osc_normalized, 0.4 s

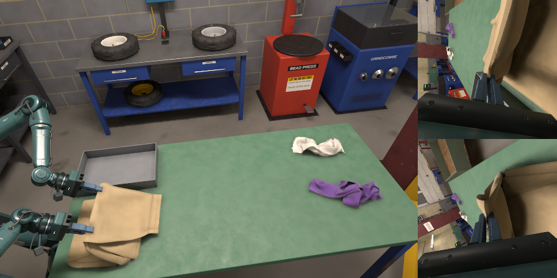R 538 -130 974, 82 -2 -57, -57 2 -82, 6. L 542 46 974, 82 -3 -57, -57 2 -82, 5. Base. Camera 932 -639 1823, 7 72 -69, 99 -15 -5

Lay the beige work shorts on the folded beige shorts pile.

[-0.166, 0.008, -0.111, 0.005, -0.055, -0.011, 0.92, -0.166, 0.004, -0.118, -0.007, -0.049, 0.002, 0.92, 0.000, 0.000, 0.000]
